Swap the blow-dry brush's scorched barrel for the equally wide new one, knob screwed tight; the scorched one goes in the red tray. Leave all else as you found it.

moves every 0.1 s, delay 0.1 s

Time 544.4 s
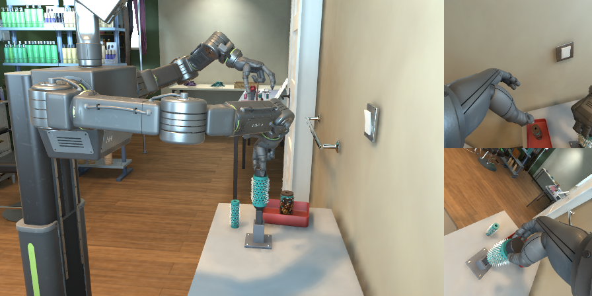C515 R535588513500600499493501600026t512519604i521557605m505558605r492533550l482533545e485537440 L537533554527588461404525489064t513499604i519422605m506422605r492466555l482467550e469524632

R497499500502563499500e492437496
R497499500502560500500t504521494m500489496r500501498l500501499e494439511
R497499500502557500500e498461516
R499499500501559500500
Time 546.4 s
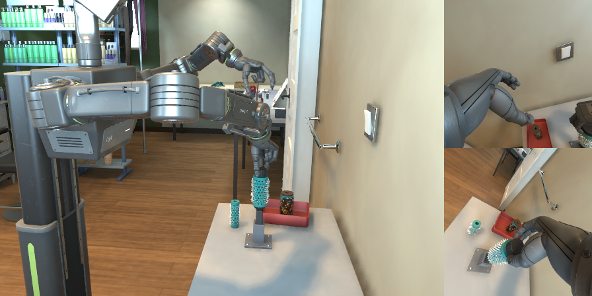C515 R535588513500600498537502593035t512515604i520562605m505563605r492533551l482533546e483529434 L537533554527588461404525489064t513499604i519422605m506422605r492466555l482467550e469524632

R497499500503452500500t501505500i499496501m500495500
R497499501502477500500t501505500m500495500
R498499500501513499500t501500500m500497500
R499499499499542499500t500506499i500497499m500497499r500500499e493481475
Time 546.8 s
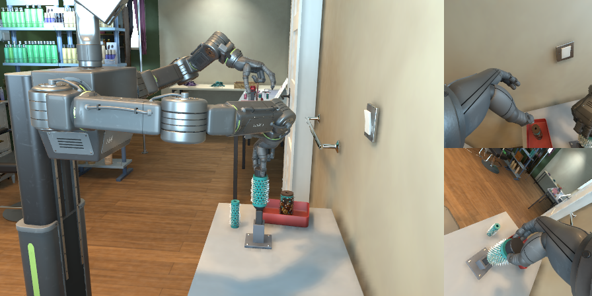C515 R535588513500600500482500598030t512518605i520560606m505560606r492533555l482533550e486538442 L537533554527588461404525489064t513499604i519422605m506422605r492466555l482467550e469525632

R499499498499559499500t500514497i500494498m500494498r500500498l500500498
R498498500501564499500t502521494i499491497m500492496r500500497e491443486
R497499501502562499500t503520494i499490497l501500498e492431506
R497499501502557499500t504521494i498489497m500490496r500500498l501501498e495442517
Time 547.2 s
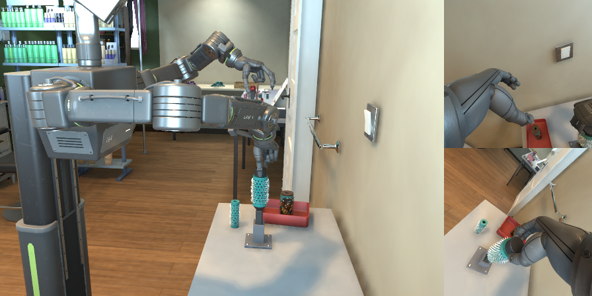C515 R535588513500600498536502593026t511520604i520558605m505558605r492533554l482533548e483528435 L537532553527588462404525489064t513499604i519422605m506422605r492466555l482467550e469524632

R497499500502555500500r500500498e499473515
R499498500501559499500t505520494m499490497r500500498l500500498e504497516
R500498500501565499500r500500498l500500498
R501498500500569498500e510503539
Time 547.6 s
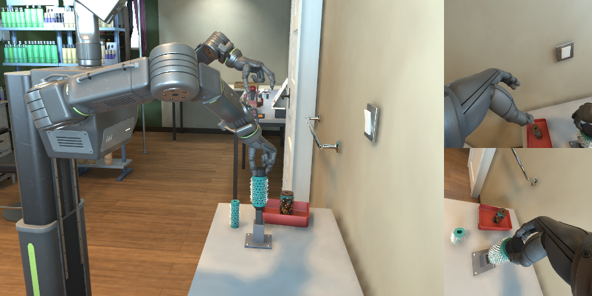C515 R534588513498600499581502559025t510520604i520558605m506558605r492534552l483534546e483515439 L537533554527588461404525489064t513499604i519422605m506422605r492466555l482467550e469524632

R500498500500567498500t504516496i499491498m500493498r500500499e509496550
R499498501499547498500t501505499i500497499m500498499
R499498500499520498500t499500500i500501500m500501500r500500501l500500501
R499498499499485499500t499499500i500501500m500501500
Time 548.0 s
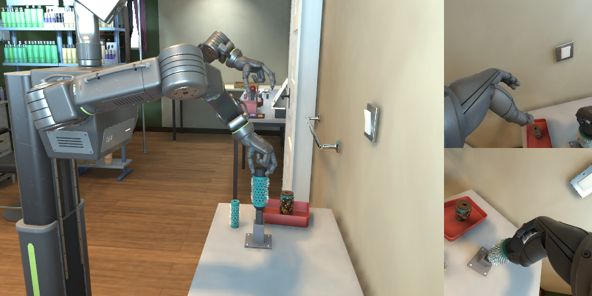C515 R535588513499600501598501481026t511520604i520559605m505558605r492533550l482534545e485515452 L537532553527588461404525489064t513499604i519422605m506422605r492466555l482467550e469524632

R499498498500456499500t500498500i500502500m500501500e495500470
R498499498500438500500t501498500i500502500m500502500
R497499499500432500500t500498500i500502500m500502500
R497499499501434500500
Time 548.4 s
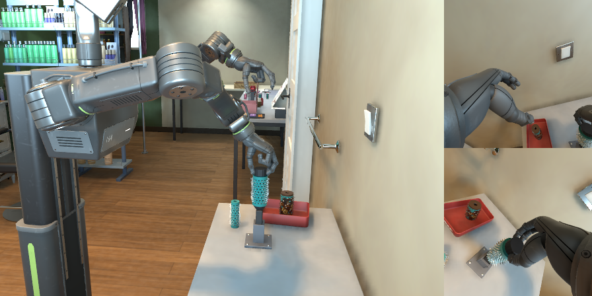C515 R535588513499600500599501514031t511518604i520561605m505560605r492533551l482534546e484514445 L537533553527588461404525489064t513499604i519422605m506422605r492466555l482467550e469524632

R499498499501438499500t500499500
R501498499502441499500r500500501l500500501
R501498499502442499500t501499500r500500502
R500499499502440500500m501501500l500500501
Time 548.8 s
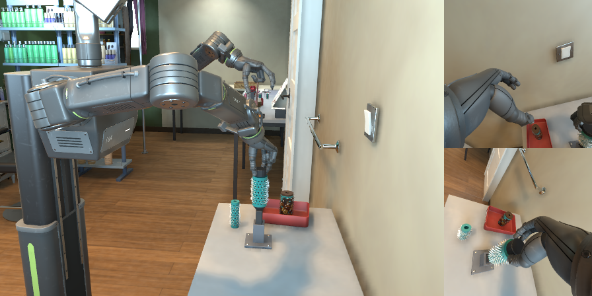C515 R534588513499600498570502572033t511516604i520562605m505562605r492533551l482534546e483520435 L537532554527588461404525489064t513499604i519422605m506422605r492466555l482467550e469524632

R499499498502436500500t501500500r500500502l500500501
R498499499502437500500t501504500i500497500m501497500r500500503l500499503
R497499500502456500500t501500500i500495500m500495500
R497499501502483500500t501500500m500495500e504505514
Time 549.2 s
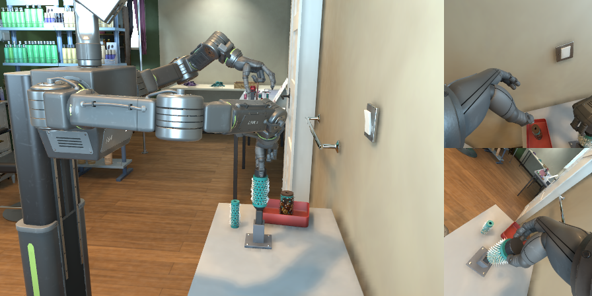C515 R535588513500600499498501600033t512516604i520562605m505562605r492533554l482533548e485537439 L537532553527588462404525489064t513499604i519422605m506422605r492466555l482467550e469524632

R498500500500519499500t501501500i500500499m499500500
R498500498499546499500t501511498i500498499m500498499r500501499
R498499498499561499500t501518496i499494499m500494498r500500497l501500498e490460472
R498498500501564499500t502521494i499491498m500490496e492441490
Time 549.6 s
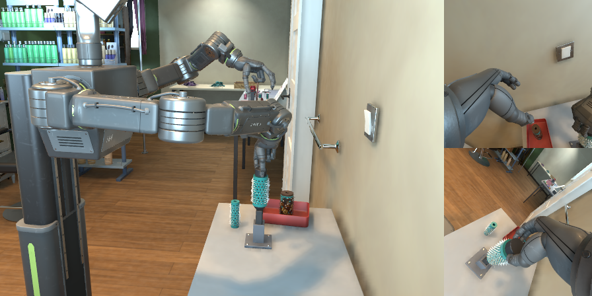C515 R535588513500600499502501600029t513517604i520559605m505559605r492533555l482533550e485536438 L537533554527588461404525489064t513499604i519422605m506422605r492466555l482467550e469524632

R498498501502561499500t503518495i499490497
R497498501502557500500t503519495i499489497m499489496r500500498l501500498e496451515
R497498500501555500500t504519495r500500498e500479514
R499498500501560499500r500500498l500500498e506501518
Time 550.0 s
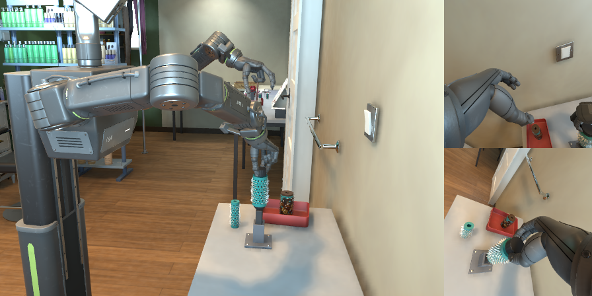C515 R535588513499600499568502574025t511520604i520558605m505558605r492533552l483533547e482517437 L537533553527588461404525489064t513499604i519422605m506422605r492466555l482467550e469524632

R500498499500566498500r499500498l500500498
R501498500500570498500e511503542
R500498501499564498500t503513497i499493498m500494498r500500499e509498548
R499498501499542498500t500503500i500498500m500499500r501500501l500500501
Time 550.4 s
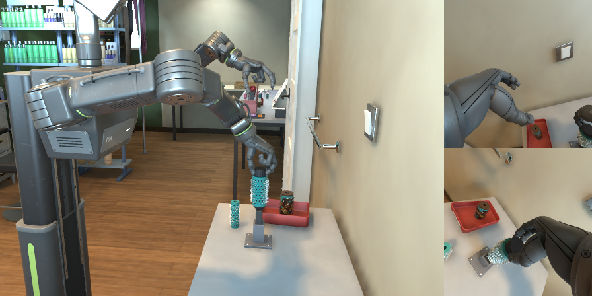C515 R535588513498600501599502510025t511520604i521558605m504557605r492533550l483533545e485517444 L537532553527588462404525489064t513499604i519422605m506422605r492466555l482467550e469524632

R498498500499513498500t500499500i500501500m500501500
R498498499499478499500t500499500i500502500m500501500r500500501
R498499498500451500500t501498500i500502500m500502500e494499468
R498499498500436500500t501498500i500502500m500502500
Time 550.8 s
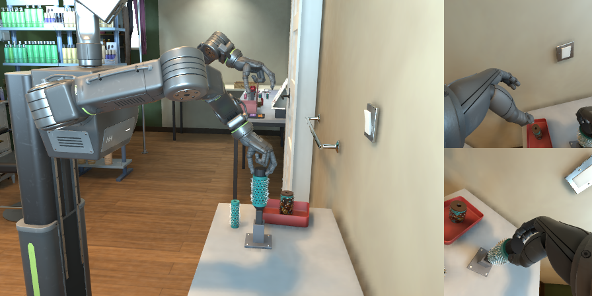C515 R535588514500600500599500483029t510518604i521560605m504559605r493533551l482533546e486516451 L537533554527588461404525489064t513499604i519422605m506422605r492466555l482467550e469524632

R498499499500432500500
R498499499501435500500
R500498499501439499500t500499500
R501498499502440499500e501544482
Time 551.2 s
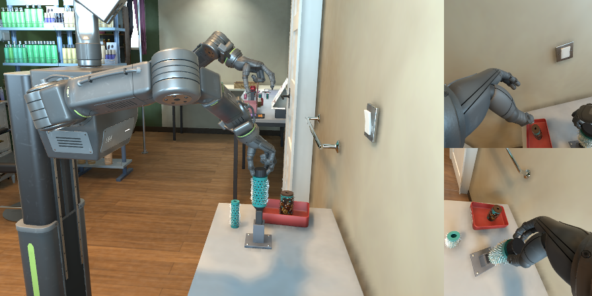C515 R534588513498600499588502547032t511517604i521562605m504561605r492533551l482533546e483517438 L537532553527588462404525489064t513499604i519422605m506422605r492466555l482467550e469524632

R501498499502439499500r500500501l500500501
R499499498502435500500t501500500m501501500r500500502
R498499498502432500500l500500501
R497499499502442500500i499496500m501495500r499501504l500500503e511527536
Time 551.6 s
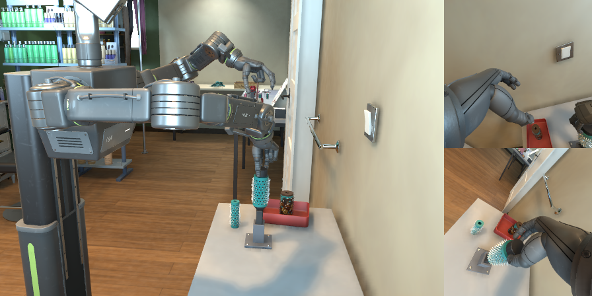C515 R535588513499600498529502596033t511516604i521562605m504562605r492533552l482533547e484532435 L537532553527588462404525489064t513499604i519422605m506422605r492466555l482467550e469524632

Rt501500500m500495500l500500503
Ri499496500m500495500
Rt501504500i499500500m500499500
Rt501513498i499497499m500496498r500500498l500500499
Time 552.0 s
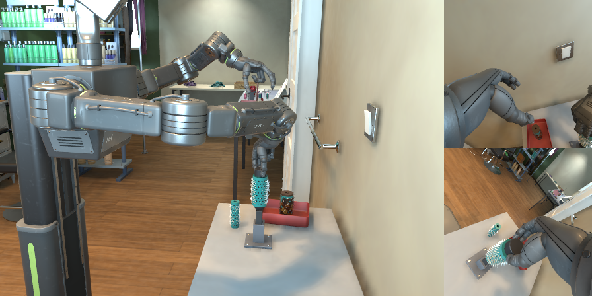C515 R535588513500600500480500598030t512516604i520558605m505558605r491534555l482533549e486539443 L537533554527588461404525489064t513499604i519422605m506422605r492466555l482467550e469524632

Rt501520495i499493498m500493497l501500498
Rt501514497i500494499
Rt501514497i500492499m500492498r500500498l501501498
Rm500491497r500500498l501500498
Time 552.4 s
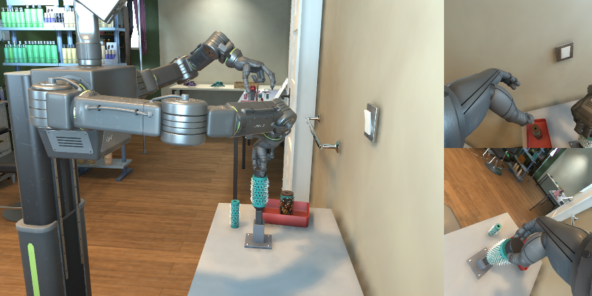C515 R535588513500600500479500598026t513519604i519558605m505558605r491534554l482533549e486539443 L537532553527588462404525489064t513499604i519422605m506422605r492466555l482467550e469524632

R498499499500507500500t500515496i499492498r500500498
R499500499500528500500t500516496r500500498l500500498e495490480
R499500499500549500500r500500498l500500498
R499499499500562499500t502518496m499491497r500500498
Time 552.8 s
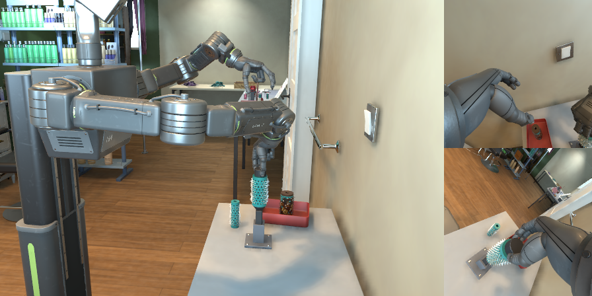C515 R535588513500600499488501599026t512519604i520557605m506557605r492534551l483533546e486538441 L537533554527588461404525489064t513499604i519422605m506422605r492466555l482467550e469524632

R498499500501564499500t503520495i499492498m499490497r500500498l500500498e491440490
R497499500502561499500m499490496r500501498
R497500500502557500500t504520494l500501499e497453516
R498500500501558500500r500501499e501484514
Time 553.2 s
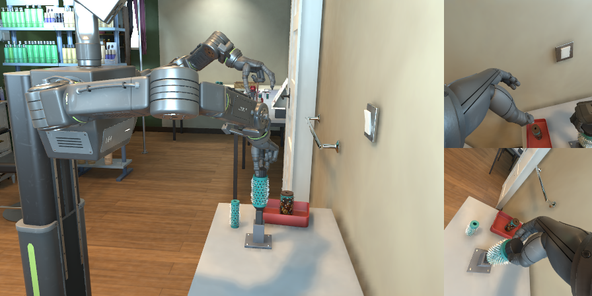C515 R535588513500600498556501583025t511519604i520556605m505557605r492534549l482533544e483521436 L537532553527588462404525489064t513499604i519422605m506422605r492466555l482467550e469524632

R499499500501563499500e507505518
R501499499500568498500
R501499500500571498500e511502545
R500499501500561499500t501511498i499495499m500494499e508496547
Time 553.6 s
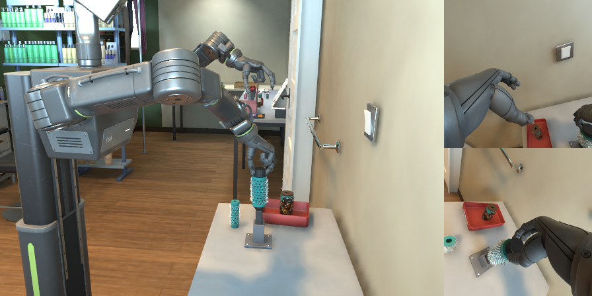C515 R535588513499600500596501527025t513519604i520557605m505557605r492535548l482534544e484517441 L537532553527588462404525489064t513499604i519422605m506422605r492466555l482467550e469524632

Rt500501500i500499500m500499500
R498499500499506499500t500499500i500501500m500501500
R498499499499472500500t501499500i500502500m500501500
R497499498500448500500t501498500i500502500m500502500e493501462
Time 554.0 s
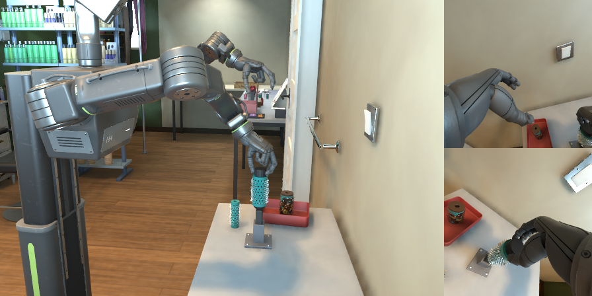C515 R535588514500600500597500477028t511518604i521557605m505559605r492535548l482534544e486516452 L537533554527588461404525489064t513499604i519422605m506422605r492466555l482467550e469524632

R497499497500435501500t500498500i500503500m500502500
R497499498500432500500t500498500i500502500m500502500
R498499499501435500500m500501499
R500498500502439499500
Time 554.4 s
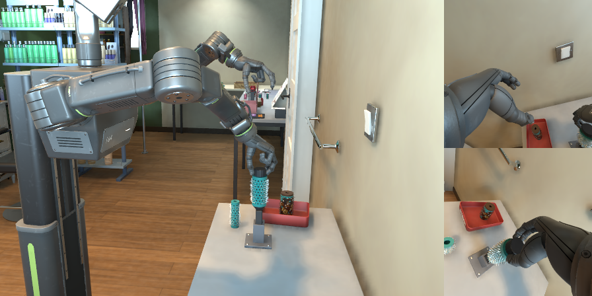C515 R534588513499600499591502541033t512516604i521561605m505561605r492535548l482534544e483517440 L537532553527588462404525489064t513499604i519422605m506422605r492466555l482467550e469524632

R501498500502440499500i500501500m500501500r500500502l500500501e501547483
R501498498502438500500i500502500r500499503l500500503
R500499497502435500500l500499502
R499499498502432501500t500502500i499499500m500499500r500499506l500499505
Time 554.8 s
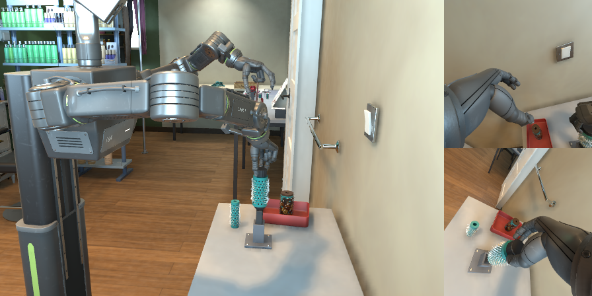C515 R535588513500600498542502591034t513515604i521562605m505562605r492534550l482534545e483529434 L537533554527588461404525489064t513499604i519422605m506422605r492466555l482467550e469524632

R497499500503446500500t500505500i499495500m500495500r500500505e510523535
R497499501502470500500t500505500
R498499500501506499500t500505500i500495500m500495500
R498500499499537499500t500505499i500499499m500499499e494483474
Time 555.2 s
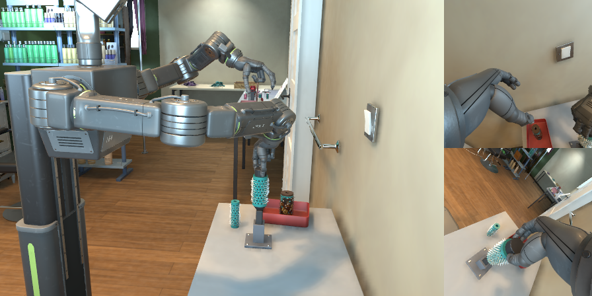C515 R535588513499600500480500598029t513517605i520559605m505560605r492534555l482533549e486539443 L537533554527588461404525489064t513499604i519422605m506422605r492466555l482467550e468524632

R498499498499557499500t501514497i500496499m500496498r500500498l501500499
R498499499500564499500t503521494i499492498m500492497l501500498e491449481
R498498500502563499500t503521494m500491497r500500497e493436501
R498499501502559500500i498489497m500489496l501500498e495443513
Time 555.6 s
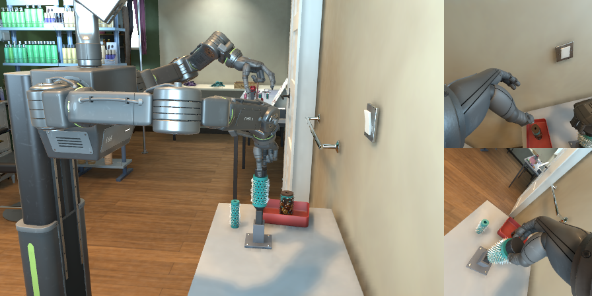C515 R535588513500600498532502595027t512520604i520558605m505559605r492534554l482533549e484530435 L537532553527588462404525489064t513499604i519422605m506422605r492466555l482467550e469524632

R498499501502557500500r500500498l500500498e499468516
R499499500502560500500r500500498
R500498500501565499500t504520494m499489497r500500498l500500498e507495529
R501498499501570498500
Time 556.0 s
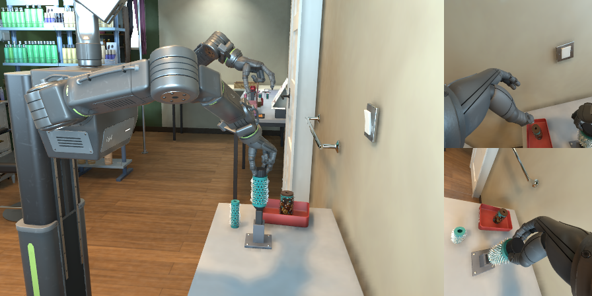C515 R535588513499600499584502553026t511520604i520557605m505559605r492534552l482533546e483516439 L537533554527588461404525489064t513499604i519422605m506422605r492466555l482467550e469524632

R500498501500569498500t504516496i499493499m500491498r500500498e509496551
R499498501500550499500t501506499i500497500m500497499r500501500
R498498500499524499500t499500500i500501500m501501500r500500501l500500501
R498499499500488500500t499499500m500501500e498497494
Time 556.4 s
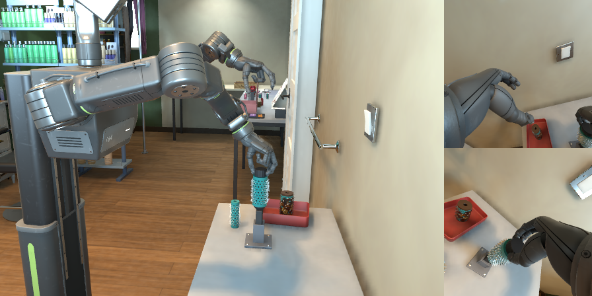C515 R535588513500600500598500482026t512520604i520558605m505559605r492534550l482533545e485514452 L537533554527588461404525489064t513499604i519422605m506422605r492466555l482467550e469524632

R498499498500459500500t500498500i500502500m500502500
R498499498500440501500t500498500i500502500e494510456
R497499498500432500500m500502499
R498499498500433500500
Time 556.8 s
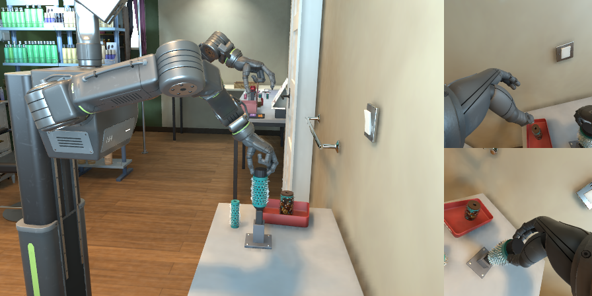C515 R535588514500600500600500503031t511517604i520559605m505562606r492534551l482533546e484514446 L537533553527588461404525489064t513499604i519422605m506422605r492466555l482467550e469524632

R499498499501436499500t500499500i500501500m500500499
R500498499502439499500m500499500r500500501l500500501
R501498500502440500500t501499500i500501500r500500502
R500499499502440500500i500501500m500500501l500500501e506551502
